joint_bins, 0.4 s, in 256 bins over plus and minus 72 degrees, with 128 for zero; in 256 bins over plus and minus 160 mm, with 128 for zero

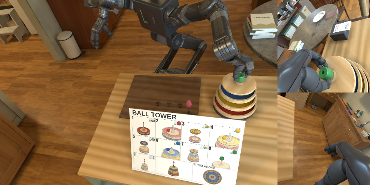R joints 123 12 -80 92 77 -97 79, 502 38 262, 0 0 -100, 100 0 0, 96, tips 15 -12 123, 21 106 124, 4 106 125, -13 107 122, -28 104 102. L joints -11 122 -12 48 104 -109 121, 261 751 207, -1 0 -100, 97 -24 0, 29, tips 15 -24 124, 24 -68 125, 7 -68 125, -10 -40 66, -22 -39 59. Torso joints 180. Base. Camera 934 1018 885, -34 -60 -73, -74 65 -19

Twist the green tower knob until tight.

128 128 128 128 128 128 128 255 128 128 128 128 128 128 128 128 128 128 128 128 128 128 128 130 128 127 130 127 129 129 32 129 120 126 128 132 126 128 132 127 129 128 125 129 128 126 128 128 128 128
